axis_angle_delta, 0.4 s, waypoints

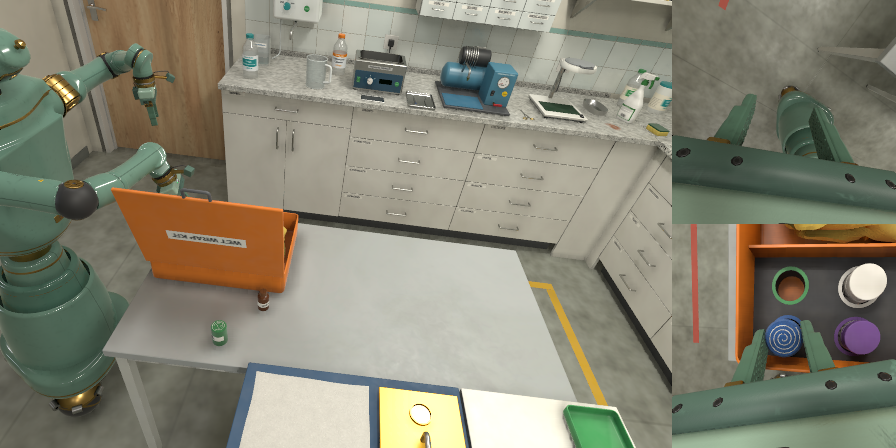R 532 86 89, 41 12 -90, 26 -97 -1, 37. L 316 389 241, 8 3 -100, 34 -94 0, 61. Base. Camera 999 -988 941, 1 79 -62, 99 7 11

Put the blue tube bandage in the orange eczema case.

right position: 0.0 0.0 -1.0; gripper: 2.8
left position: 0.0 0.0 0.0
base: 0.0 0.0 0.0
